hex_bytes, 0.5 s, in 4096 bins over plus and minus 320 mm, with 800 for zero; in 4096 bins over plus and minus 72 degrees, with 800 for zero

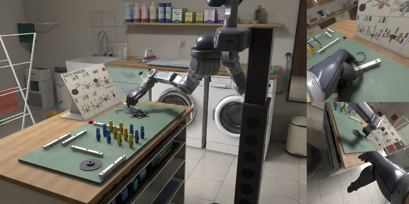R 312 431 1839, 0 100 0, -94 0 -33, 96, tips 15 -12 123, 21 106 124, 4 106 125, -13 107 122, -28 104 102. L -143 552 1709, -25 93 28, 78 2 63, 2, tips 15 -35 124, 16 -60 125, 7 -45 63, -10 -42 56, -22 -42 51. Base. Camera 603, 0 30 95, 100 1 0

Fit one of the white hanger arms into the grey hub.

8008008008008008000008008008008008008008008008008008008008008008007EC8018237B67FF8C3FFF800800800800800800800800800800800800800800800800800800
